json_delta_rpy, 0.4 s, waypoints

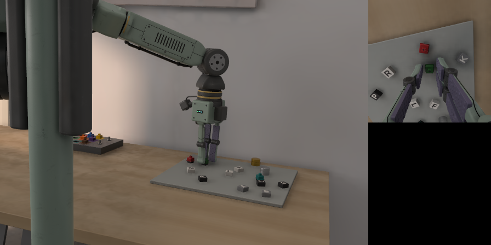R 777 -123 755, 0 0 -100, 96 -27 0, 25. Base. Camera -241 -390 1027, 94 30 -18, 32 -95 6

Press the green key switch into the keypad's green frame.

{"arm": {"position": {"x": 0.0, "y": 0.2, "z": -0.7}, "grip": 0.00}, "base": {"forward": 0.1, "left": 0.0, "turn_left": 0.0}}
